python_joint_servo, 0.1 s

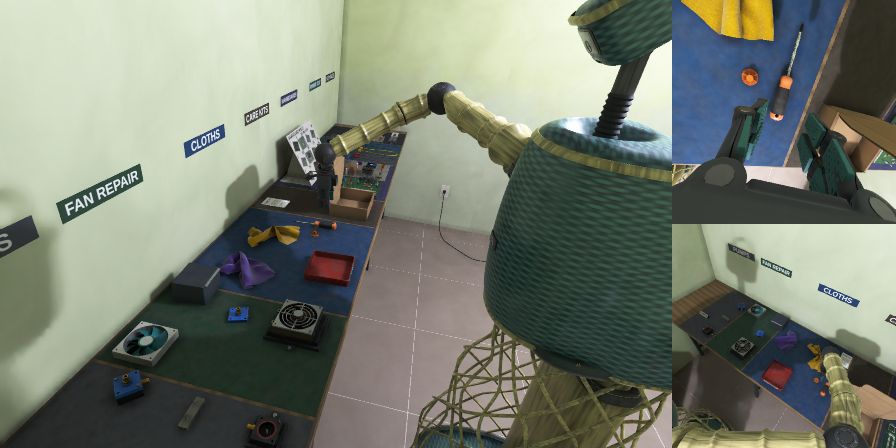R joints 116 62 37 91 -91 -67 -151, 727 -621 152, -1 -24 -97, -6 -97 24, 50. Torso joints 820. Base. Camera 461 847 858, 13 -87 -48, -98 -18 6
arm.servo_j([2.019, 1.088, 0.649, 1.584, -1.596, -1.163, -2.631])
arm.gripper.move(0.050)
torso.move(0.820)
base.move(0.000, 0.000, 0.000)

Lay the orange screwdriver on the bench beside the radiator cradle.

pass
